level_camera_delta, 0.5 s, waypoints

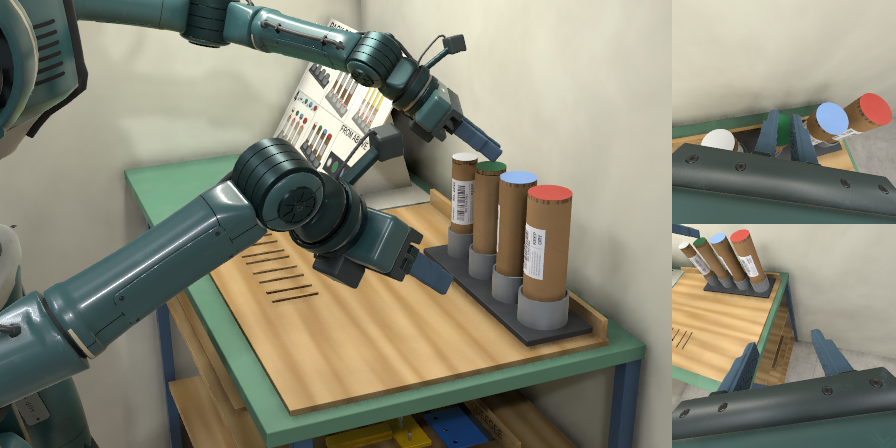R 61 412 869, 56 64 53, 70 -1 -71, 67. L 207 442 1321, 78 62 -4, -4 -1 -100, 16. Base. Camera 656, -1 38 92, 100 3 0

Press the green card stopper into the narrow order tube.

R500501500 L500525502501499500500 B500500500
